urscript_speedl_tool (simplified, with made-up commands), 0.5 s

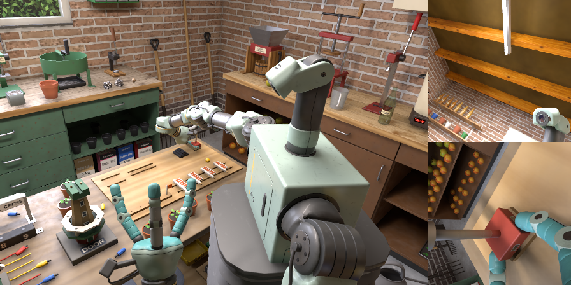R -63 768 1402, 57 65 51, -48 76 -43, 96, tips 0 -112 128, 25 12 149, -26 12 149. L -89 338 439, -11 -82 55, 16 -57 -81, 142, tips 0 82 147, 71 -41 147, -71 -41 147. Base. Camera 813, 2 48 88, 100 -5 0

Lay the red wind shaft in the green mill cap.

right: speedl(in_tool([0.016, -0.024, -0.064, -0.06, 0.04, -0.12]), a=5)
right: rq_move(111)
right: set_thumb([0.000, 0.000, 0.000])
right: set_index([0.000, 0.000, 0.000])
right: set_middle([0.000, 0.000, 0.000])
left: speedl(in_tool([0.000, -0.001, 0.000, 0.00, 0.00, 0.00]), a=5)
left: rq_move(0)
left: set_thumb([0.000, 0.000, 0.000])
left: set_index([0.000, 0.000, 0.000])
left: set_middle([0.000, 0.000, 0.000])
set_base([0.000, 0.000, 0.000])
